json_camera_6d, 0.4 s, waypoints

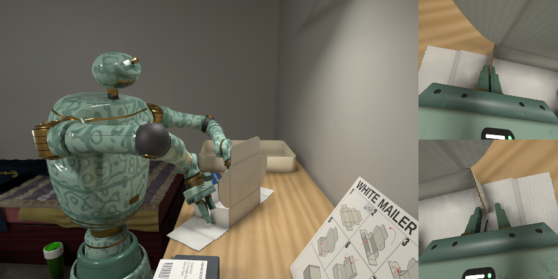R 9 270 932, 44 89 -12, -60 19 -78, 30. L 167 214 1098, 50 84 -19, -61 19 -77, 2. Base. Camera 502, -1 -97 -23
{"right": {"position": [0.009, 0.270, 0.932], "rotation": [0.668, -0.411, -0.621, -0.602, 0.193, -0.775], "gripper": 0.030}, "left": {"position": [0.167, 0.214, 1.098], "rotation": [0.608, -0.505, -0.613, -0.615, 0.191, -0.766], "gripper": 0.002}, "base": [0.000, 0.000, 0.000]}

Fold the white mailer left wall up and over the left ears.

{"right": {"position": [0.025, 0.280, 0.926], "rotation": [0.666, -0.413, -0.621, -0.602, 0.195, -0.774], "gripper": 0.000}, "left": {"position": [0.166, 0.219, 1.100], "rotation": [0.620, -0.479, -0.621, -0.616, 0.194, -0.764], "gripper": 0.000}, "base": [0.000, 0.000, 0.000]}
